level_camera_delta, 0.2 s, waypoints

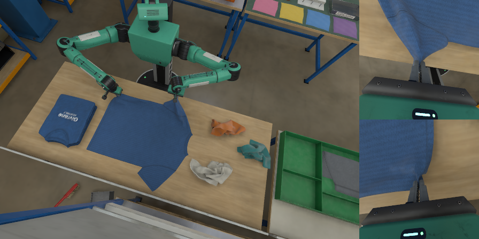R -377 1257 697, 4 99 14, -96 0 28, 3. L 63 1186 658, 3 100 9, -96 0 28, 4. Base. Camera 2123, 7 93 37, 100 -8 0

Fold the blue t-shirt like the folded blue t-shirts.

R503514510494500502497 L507535522494500502496 B500500500
